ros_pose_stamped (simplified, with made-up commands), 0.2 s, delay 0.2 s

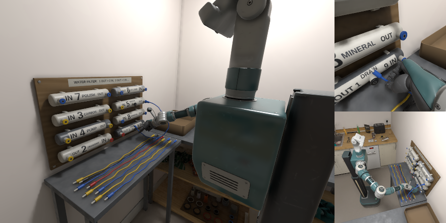R 733 -288 67, 48 53 -70, 72 -70 -4, 0, tips 15 38 125, 16 55 126, 6 45 63, -10 43 56, -22 42 51. Base. Camera -34 412 505, 58 -77 -27, -79 -61 5
pose: {position: {x: 0.7328, y: -0.2876, z: 0.0671}, orientation: {x: -0.852, y: -0.352, z: -0.350, w: 0.167}}
gripper: {position: 0.0000}
thumb: {thumb_x: 0.0154, thumb_y: 0.0383, thumb_z: 0.1254}
index: {index_x: 0.0161, index_y: 0.0552, index_z: 0.1264}
middle: {middle_x: 0.0060, middle_y: 0.0451, middle_z: 0.0628}
ring: {ring_x: -0.0097, ring_y: 0.0430, ring_z: 0.0557}
little: {little_x: -0.0218, little_y: 0.0420, little_z: 0.0510}
base: {forward: 0.0000, left: 0.0000, turn_left: 0.000}

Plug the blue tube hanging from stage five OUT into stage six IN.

pose: {position: {x: 0.7118, y: -0.2960, z: 0.0618}, orientation: {x: -0.877, y: -0.352, z: -0.294, w: 0.141}}
gripper: {position: 0.0003}
thumb: {thumb_x: 0.0170, thumb_y: 0.0583, thumb_z: 0.1177}
index: {index_x: 0.0198, index_y: 0.0358, index_z: 0.1187}
middle: {middle_x: 0.0060, middle_y: 0.0451, middle_z: 0.0626}
ring: {ring_x: -0.0098, ring_y: 0.0433, ring_z: 0.0555}
little: {little_x: -0.0212, little_y: 0.0413, little_z: 0.0513}
